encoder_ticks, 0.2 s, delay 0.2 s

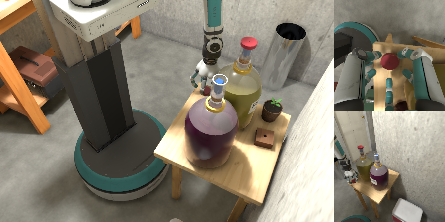R joints -46 68 105 0 8 78, 354 310 40, -2 -2 -100, 86 -52 0, 70, tips 0 -43 147, 41 -13 146, 25 35 146, -26 35 147, -41 -13 147. Torso joints 866. Base. Camera 863 -427 964, -45 43 -78, 70 71 -1
1519,2820,3243,2043,2144,2935,70,0,-43,147,41,-13,146,25,35,146,-26,35,147,-41,-13,147,866,0,0,2048

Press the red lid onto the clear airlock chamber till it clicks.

1519,2831,3234,2044,2140,2933,65,0,-40,147,38,-12,146,23,32,146,-24,32,147,-38,-12,147,866,0,0,2048
